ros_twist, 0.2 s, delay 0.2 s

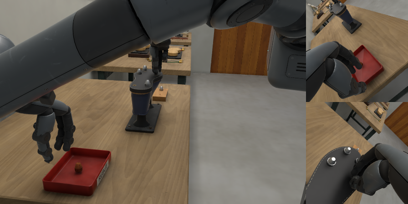R 507 -114 181, 0 1 -100, 28 -96 -1, 7, tips 17 36 123, 24 57 124, 6 61 124, -14 43 56. L 511 452 136, 0 0 -100, -9 100 0, 30, tips 17 -24 123, 26 -70 125, 6 -70 125, -13 -40 67. Base. Camera 164 837 416, 33 -88 -34, -93 -35 2

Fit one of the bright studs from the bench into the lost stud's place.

right_twist: {linear: {x: 0.003, y: -0.001, z: 0.001}, angular: {x: 0.00, y: -0.01, z: 2.06}}
right_gripper: {position: 0.017}
right_thumb: {thumb_x: -0.002, thumb_y: -0.017, thumb_z: 0.001}
right_index: {index_x: 0.001, index_y: 0.010, index_z: -0.001}
right_middle: {middle_x: 0.000, middle_y: 0.015, middle_z: 0.000}
right_ring: {ring_x: 0.000, ring_y: 0.000, ring_z: 0.000}
left_twist: {linear: {x: 0.000, y: 0.000, z: 0.000}, angular: {x: 0.00, y: 0.00, z: 0.00}}
left_gripper: {position: 0.030}
left_thumb: {thumb_x: 0.000, thumb_y: 0.000, thumb_z: 0.000}
left_index: {index_x: 0.000, index_y: 0.000, index_z: 0.000}
left_middle: {middle_x: 0.000, middle_y: 0.000, middle_z: 0.000}
left_ring: {ring_x: 0.000, ring_y: 0.000, ring_z: 0.000}
cmd_vel: {linear: {x: 0.000, y: 0.000}, angular: {z: 0.00}}
